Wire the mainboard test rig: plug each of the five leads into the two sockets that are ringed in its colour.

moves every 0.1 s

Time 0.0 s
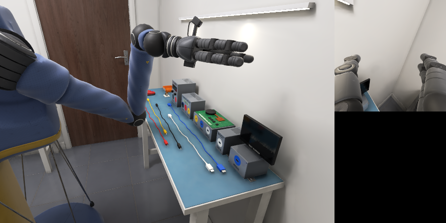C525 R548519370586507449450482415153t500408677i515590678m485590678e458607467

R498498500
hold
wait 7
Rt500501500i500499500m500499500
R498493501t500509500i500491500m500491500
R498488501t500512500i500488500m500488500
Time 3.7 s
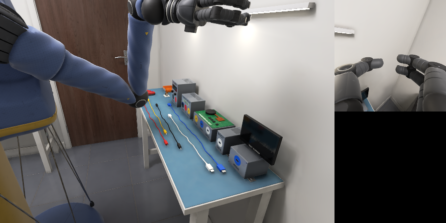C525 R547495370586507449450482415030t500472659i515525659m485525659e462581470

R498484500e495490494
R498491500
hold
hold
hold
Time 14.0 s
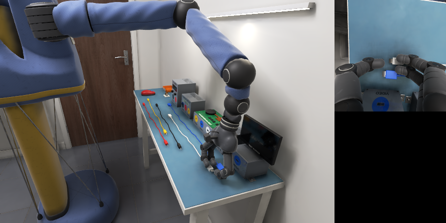C525 R543623381481598494469499595025t500475659i515522659m485523660e520490477

R492502497
R487500496i500502502
R484499496i500503503
R484499496
R487499496499501500500i500504503m500499499
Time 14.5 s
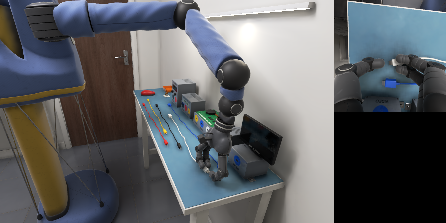C525 R537623379481598494469500595026t500475659i515522659m485525661e520490478

R492497498499504500500i500504503
R496495499499508499500i500504504
R498491499499512498500i500504503
R498488500499515498500
R499486500499517498500i500500499
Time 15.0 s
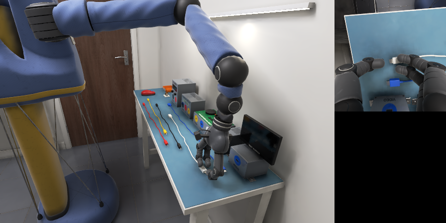C525 R536620379482598496488502599027t500475659i515526662m485524660e520486476

R498486501499518498500i500498498
R498487501499518498500
R498488501498518498500
R498489502498519497500
R498490503499519497500
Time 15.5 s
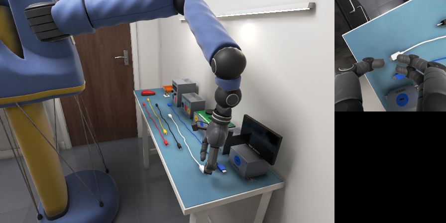C525 R536614379486599499522504597027t500475659i515524660m485524660e519476473

R497492504499518498500
R497493505499518498500
R498495506499518498500
R497496506498518498500
R496498506498518498500
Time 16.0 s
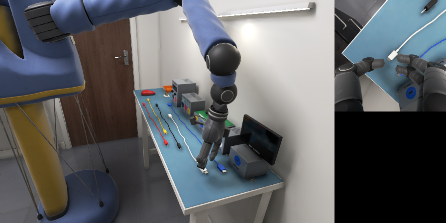C525 R535612382489599501553505585027t500475659i515524660m485524660e518468471

R497498506499518497500
R497500506499519497500
R497501506499519498500
R497501505498518498500
R497502505498518497500
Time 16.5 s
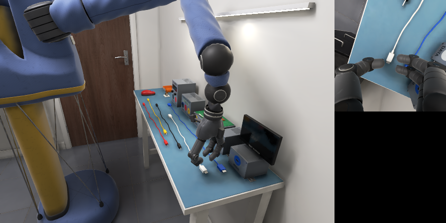C525 R534613385494600501578504562027t500475659i515524660m485524660e516463471

R497504504499518497500
R497505504499518498500
R497505502499517498500
R497504502499515498500
R497503501499511498500
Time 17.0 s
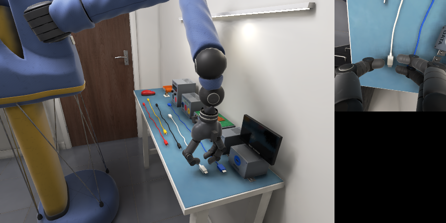C525 R534617386498600501593501536027t500475659i515524660m485524660e516460469

R498502501499508499500
hold
hold
hold
R499506500
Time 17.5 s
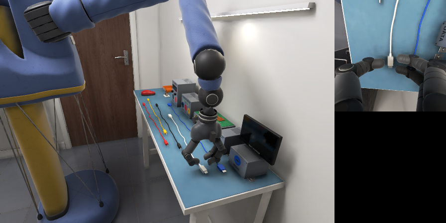C525 R534618386499600500595501531027t500475659i515524660m485524660e516460469

R499513500500499499500
R499516500
R500513500
R499508500
R498503501
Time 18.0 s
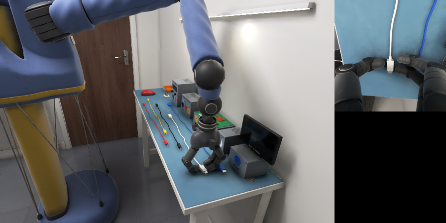C525 R534625386499600500595501532026t500475659i515524660m485524660e517465467

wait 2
R499499501
hold
Rt500504500i500496500m500496500
Ri500495500m500495500
Rt500504500
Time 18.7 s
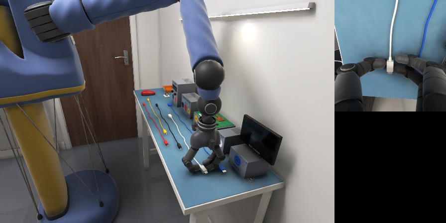C525 R534625386499600500595500532019t500478658i515520660m485520660e517465467

Rt500503500i500495500m500495500
Rt500503500i500495500m500495500
Rt500503500i500495500
R499499500t500498500i500495500m500501500
Ri500495500
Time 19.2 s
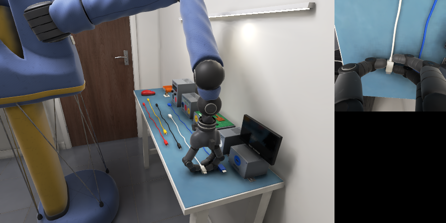C525 R534625386499600500595501532013t500480659i515513660m485517660e517465467

Ri500495500
Ri500495500
Ri500495500
Rt500509496i500495497m500494497
Rt500518491i500490493m500487494
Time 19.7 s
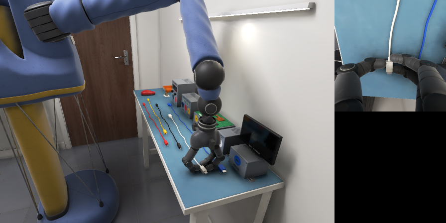C525 R534625386499600500595501532010t500481658i515509660m485516659e517465467

Rt500521488i500486491m500484492
Rt500516491i500488493m500487494
Rt500516491m500487494
Rt500517491i500487493m500486494
Rt500517490
Rt500518490i500486492m500485493
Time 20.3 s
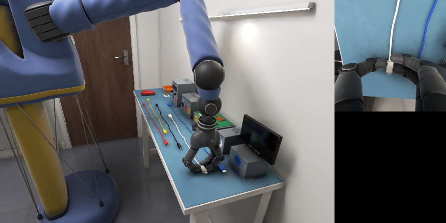C525 R534625386499600500595500532008t500482658i515509659m485516659e517465467

Rt500519488i500485491m500484492
Rt500520488i500484491m500483492
Rt500522486i500482489m500482490
Rm500481490
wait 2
R499492501500495500500
R499485503500490500500
